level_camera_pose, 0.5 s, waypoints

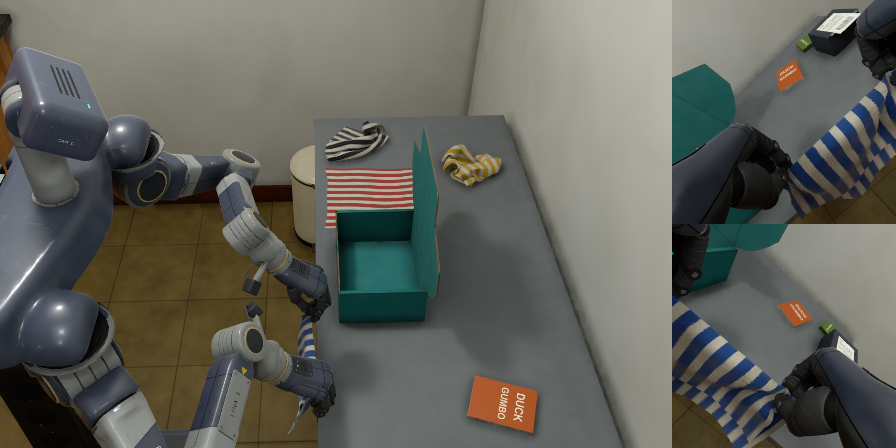R -52 1109 696, 0 100 0, 99 0 16, 0, tips 19 52 119, 17 63 126, 4 52 123, -13 53 122, -28 55 109. L -63 1096 883, -1 100 0, -99 -1 11, 0, tips 14 -57 117, 22 -59 126, 2 -56 125, -12 -51 122, -28 -54 109. Base. Camera 2044, 0 69 72, 100 0 0
R487777424500600500599500516000t500500500i500500500m500500500r500500500l500500500 L484774471499600500401499511000t500500500i500500500m500500500r500500500l500500500 B500500500

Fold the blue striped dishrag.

R497783424499600500599501516000t501523485i503474490m501496498l500501500 L495779471499600500401499511000t506483488i497523489m502510496
